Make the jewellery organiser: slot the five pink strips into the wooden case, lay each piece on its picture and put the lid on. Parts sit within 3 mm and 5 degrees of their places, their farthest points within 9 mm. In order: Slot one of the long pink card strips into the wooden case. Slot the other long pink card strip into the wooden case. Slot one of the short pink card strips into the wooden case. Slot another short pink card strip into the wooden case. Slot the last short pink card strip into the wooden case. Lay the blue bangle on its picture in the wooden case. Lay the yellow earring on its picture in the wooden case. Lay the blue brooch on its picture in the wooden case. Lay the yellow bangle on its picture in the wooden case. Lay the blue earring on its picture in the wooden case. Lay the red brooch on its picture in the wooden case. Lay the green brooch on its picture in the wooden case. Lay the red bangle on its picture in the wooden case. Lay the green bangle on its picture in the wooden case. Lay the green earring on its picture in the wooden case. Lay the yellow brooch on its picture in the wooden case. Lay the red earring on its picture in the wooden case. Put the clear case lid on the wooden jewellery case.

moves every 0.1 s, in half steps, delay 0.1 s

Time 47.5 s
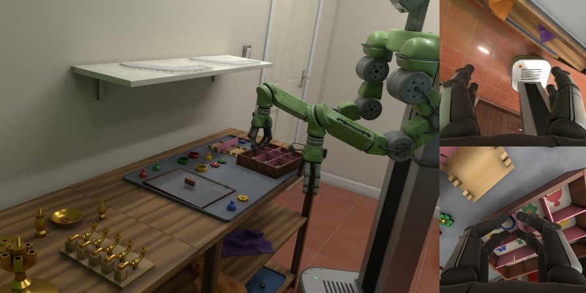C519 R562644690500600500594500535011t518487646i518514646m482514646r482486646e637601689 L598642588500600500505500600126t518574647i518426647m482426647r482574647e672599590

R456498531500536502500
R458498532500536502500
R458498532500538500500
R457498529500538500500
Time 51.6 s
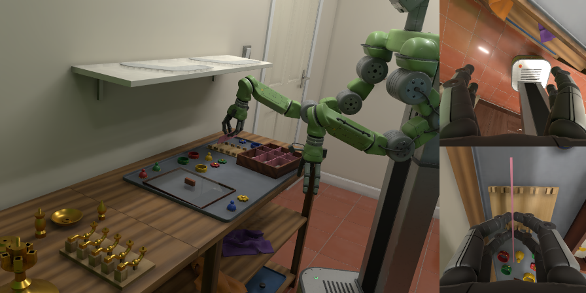C519 R531639710476596514583527451000t518493646i518507646m482507646r482493646e618600694 L598642588500600500505500600126t518574647i518426647m482426647r482574647e672599590

R532494465497466493500
R533498463494464485500
R533498463493466483500
R535498461495466481500
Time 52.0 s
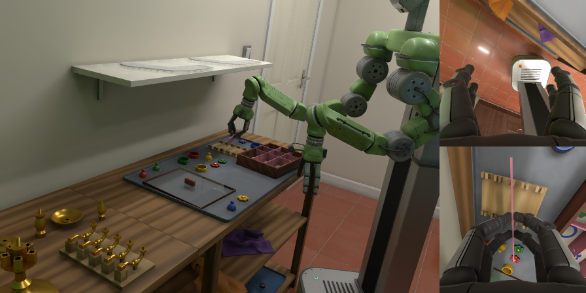C519 R537638703478597508593523472000t518493646i518507646m482507646r482493646e623603692 L598642588500600500505500600126t518574647i518426647m482426647r482574647e672599590

R535496461495464481500
R535498461497464479500
R533498461499466482500
R533498461501464482500
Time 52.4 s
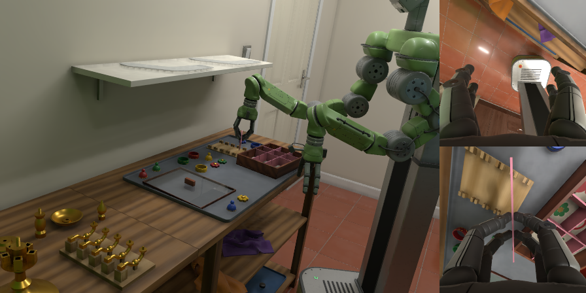C519 R544638694490600501599510495000t518493646i518507646m482507646r482493646e623600691 L598642588500600500505500600126t518574647i518426647m482426647r482574647e672599590

R535498461501464484500
R537500458500462490500
R538500456499462494500
R540500456501460496500
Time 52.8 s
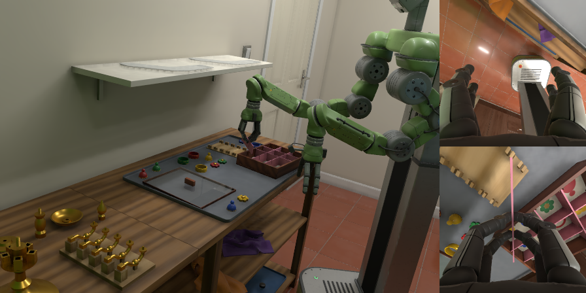C519 R551638686499600500598501521000t518493646i518507646m482507646r482493646e625597688 L598642588500600500505500600126t518574647i518426647m482426647r482574647e672599590

R539498458500460498500
R540498456498460500500
R538498456498462500500
R537500458500462500500
